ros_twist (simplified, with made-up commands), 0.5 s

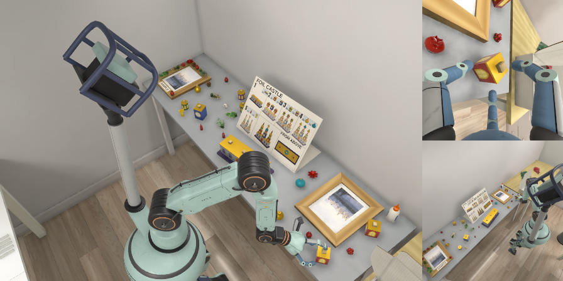R 402 -361 64, 60 -55 -58, -37 -84 41, 77, tips 0 -47 147, 40 23 146, -40 23 146. Base. Camera -164 -695 1474, 30 58 -75, 82 -56 -10

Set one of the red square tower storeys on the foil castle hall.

twist: {linear: {x: 0.040, y: -0.037, z: -0.034}, angular: {x: 0.00, y: 0.00, z: 0.00}}
gripper: {position: 0.073}
thumb: {thumb_x: 0.000, thumb_y: 0.005, thumb_z: 0.001}
index: {index_x: 0.000, index_y: 0.000, index_z: 0.001}
middle: {middle_x: 0.001, middle_y: 0.001, middle_z: 0.001}
cmd_vel: {linear: {x: 0.000, y: 0.000}, angular: {z: 0.000}}
